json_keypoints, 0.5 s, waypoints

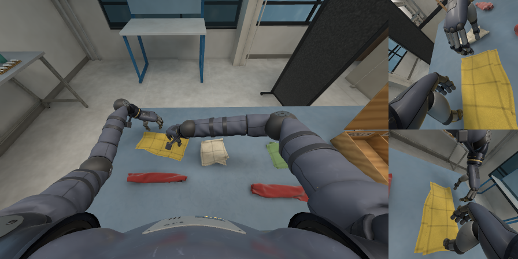R 484 106 103, 0 0 -100, 66 75 0, 49, tips 15 15 125, 21 79 125, 4 79 126, -13 79 122, -27 82 110. L 592 243 79, 0 0 -100, -26 97 0, 49, tips 15 -15 124, 21 -79 125, 4 -79 125, -13 -79 122, -28 -81 110. Base. Head 0 54. Camera 123 0 716, 58 0 -81, 0 -100 0
{"right": {"points": [483.8, 106.4, 223.0, 461.1, 80.4, 103.1, 506.7, 132.0, 103.0], "thumb": [14.8, 14.9, 124.6], "index": [21.0, 78.5, 125.5], "middle": [4.0, 78.9, 125.6], "ring": [-12.5, 79.4, 121.5], "little": [-27.5, 81.6, 109.6]}, "left": {"points": [591.2, 242.4, 198.7, 582.8, 276.3, 78.8, 600.6, 209.6, 78.6], "thumb": [14.6, -14.9, 124.5], "index": [20.9, -78.8, 125.4], "middle": [4.1, -79.1, 125.3], "ring": [-12.6, -79.3, 121.9], "little": [-27.8, -81.4, 109.6]}, "base": [0.0, 0.0, 0.000], "head": [0.000, 0.948]}

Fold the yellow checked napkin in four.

{"right": {"points": [462.1, 126.1, 208.7, 450.0, 93.9, 88.6, 474.1, 158.7, 88.7], "thumb": [14.9, 15.0, 124.5], "index": [21.0, 77.9, 125.4], "middle": [4.1, 78.2, 125.6], "ring": [-12.5, 79.6, 121.6], "little": [-27.4, 81.8, 109.6]}, "left": {"points": [577.9, 199.1, 167.9, 584.3, 233.2, 48.0, 572.1, 165.8, 47.8], "thumb": [14.7, -14.9, 124.5], "index": [20.8, -79.0, 125.5], "ring": [-12.5, -78.9, 121.9], "little": [-27.8, -81.5, 109.6]}, "head": [-0.002, 0.948]}
